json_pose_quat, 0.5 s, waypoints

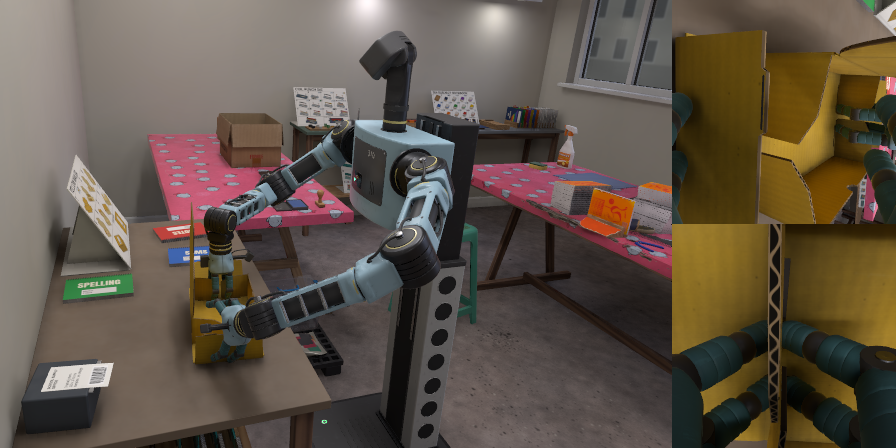R 483 -102 15, 1 0 -100, 1 100 0, 0, tips 19 -9 128, 19 4 127, -19 4 127, -19 -8 128. L 529 174 74, 26 -80 -54, -1 -56 83, 102, tips 19 59 131, 19 -59 131, -19 -68 128, -19 59 131. Base. Camera 704 1252 729, -36 -87 -34, -93 36 6
{"right": {"position": [0.483, -0.102, 0.015], "rotation": [0.005, 0.005, 1.000, -0.001], "gripper": 0.000, "thumb": [0.019, -0.009, 0.128], "index": [0.019, 0.004, 0.127], "middle": [-0.019, 0.004, 0.127], "ring": [-0.019, -0.008, 0.128]}, "left": {"position": [0.529, 0.174, 0.074], "rotation": [0.464, 0.876, 0.059, 0.119], "gripper": 0.102, "thumb": [0.019, 0.059, 0.131], "index": [0.019, -0.059, 0.131], "middle": [-0.019, -0.068, 0.128], "ring": [-0.019, 0.059, 0.131]}, "base": [0.000, 0.000, 0.000]}

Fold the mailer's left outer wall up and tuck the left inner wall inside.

{"right": {"position": [0.481, -0.102, 0.005], "rotation": [-0.001, 0.002, 1.000, 0.000], "thumb": [0.019, 0.011, 0.117], "index": [0.019, -0.024, 0.106], "middle": [-0.019, -0.024, 0.106], "ring": [-0.019, 0.024, 0.105]}, "left": {"position": [0.529, 0.165, 0.086], "rotation": [0.468, 0.869, 0.071, 0.145], "middle": [-0.019, -0.050, 0.133]}}
